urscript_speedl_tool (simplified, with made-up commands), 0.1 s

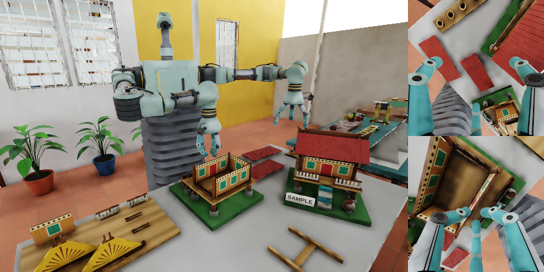R 20 334 749, 3 100 -5, -62 6 78, 21, tips 0 -20 147, 15 10 146, -15 9 146. L 424 268 958, 0 100 0, 61 0 -80, 134, tips 0 75 147, 65 -38 147, -65 -37 147. Base. Camera 530, -1 33 94, 100 2 0

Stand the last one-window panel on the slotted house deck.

right: speedl(in_tool([0.173, 0.037, -0.013, -0.03, -0.02, 0.04]), a=5)
right: rq_move(204)
right: set_thumb([0.000, 0.000, 0.000])
right: set_index([0.000, 0.000, 0.000])
right: set_middle([0.000, 0.000, 0.000])
left: speedl(in_tool([0.000, 0.000, 0.000, 0.00, 0.00, 0.00]), a=5)
left: rq_move(14)
left: set_thumb([0.000, 0.000, 0.000])
left: set_index([0.000, 0.000, 0.000])
left: set_middle([0.000, 0.000, 0.000])
set_base([0.000, 0.000, 0.00])
